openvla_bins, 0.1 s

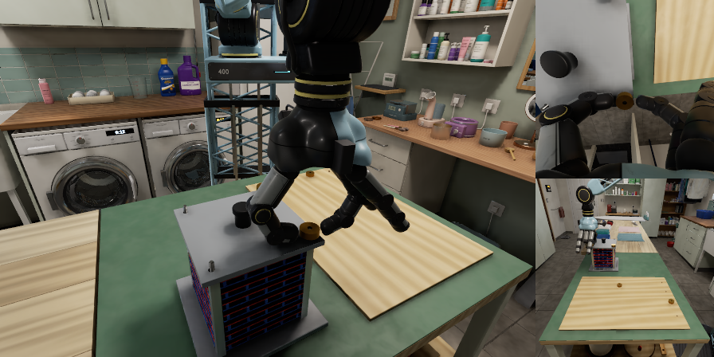R 57 76 388, -1 90 44, 95 -13 28, 34, tips 0 -29 158, 30 122 159, 0 28 160, -30 124 157. Base. Camera 413, 1 -90 -44

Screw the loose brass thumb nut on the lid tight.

128 127 128 128 98 113 57 128 128 128 128 129 127 128 128 128 128 128 128 128 128 128
